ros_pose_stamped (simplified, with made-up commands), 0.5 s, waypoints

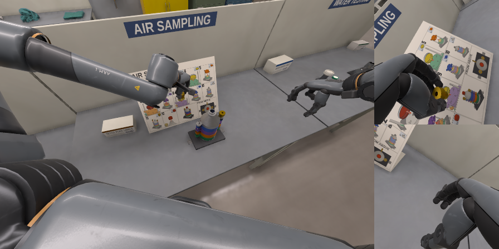R 541 -343 238, 1 0 -100, 93 38 1, 65, tips 17 6 123, 27 88 125, 6 88 125, -13 41 67. L 538 124 218, 14 11 -98, -97 19 -12, 18, tips 16 -28 123, 25 -64 124, 6 -61 124, -14 -43 56. Base. Camera 122 15 586, 57 12 -81, 20 -98 0
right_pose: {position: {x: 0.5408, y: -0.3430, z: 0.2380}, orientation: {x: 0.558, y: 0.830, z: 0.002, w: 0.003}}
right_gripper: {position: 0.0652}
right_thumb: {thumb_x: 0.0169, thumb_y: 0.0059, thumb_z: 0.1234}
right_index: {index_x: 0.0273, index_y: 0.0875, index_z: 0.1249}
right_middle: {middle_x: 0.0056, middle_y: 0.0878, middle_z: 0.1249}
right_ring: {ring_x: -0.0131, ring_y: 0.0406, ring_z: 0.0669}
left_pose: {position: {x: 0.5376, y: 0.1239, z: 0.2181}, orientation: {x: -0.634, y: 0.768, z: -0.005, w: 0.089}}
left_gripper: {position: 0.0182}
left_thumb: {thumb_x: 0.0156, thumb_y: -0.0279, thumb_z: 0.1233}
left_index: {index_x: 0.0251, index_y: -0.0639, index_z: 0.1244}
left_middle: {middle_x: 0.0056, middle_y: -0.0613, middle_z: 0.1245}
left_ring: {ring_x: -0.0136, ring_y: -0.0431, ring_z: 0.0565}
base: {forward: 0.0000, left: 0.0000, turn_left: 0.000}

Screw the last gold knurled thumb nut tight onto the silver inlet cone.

right_pose: {position: {x: 0.5407, y: -0.3430, z: 0.2379}, orientation: {x: 0.558, y: 0.830, z: 0.002, w: 0.003}}
right_gripper: {position: 0.0663}
right_thumb: {thumb_x: 0.0166, thumb_y: 0.0063, thumb_z: 0.1235}
right_index: {index_x: 0.0277, index_y: 0.0876, index_z: 0.1249}
right_middle: {middle_x: 0.0056, middle_y: 0.0879, middle_z: 0.1249}
right_ring: {ring_x: -0.0133, ring_y: 0.0406, ring_z: 0.0662}
left_pose: {position: {x: 0.5306, y: 0.1152, z: 0.2322}, orientation: {x: -0.765, y: 0.643, z: 0.018, w: 0.029}}
left_gripper: {position: 0.0041}
left_thumb: {thumb_x: 0.0176, thumb_y: -0.0389, thumb_z: 0.1213}
left_index: {index_x: 0.0251, index_y: -0.0599, index_z: 0.1237}
left_middle: {middle_x: 0.0056, middle_y: -0.0554, middle_z: 0.1227}
left_ring: {ring_x: -0.0135, ring_y: -0.0432, ring_z: 0.0565}
